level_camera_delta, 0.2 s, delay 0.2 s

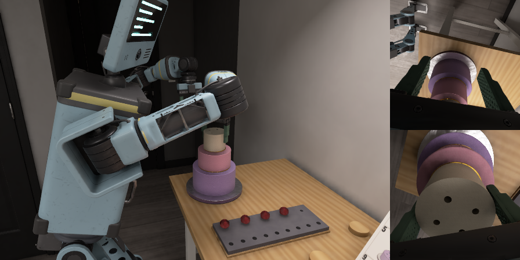R 77 383 1017, 0 100 0, 82 0 -57, 89. L -24 322 1244, 4 99 -15, 96 0 29, 70. Base. Camera 1478, 0 33 95, 100 1 0

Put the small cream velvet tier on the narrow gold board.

R500501500500501500519 L500500500 B500500500
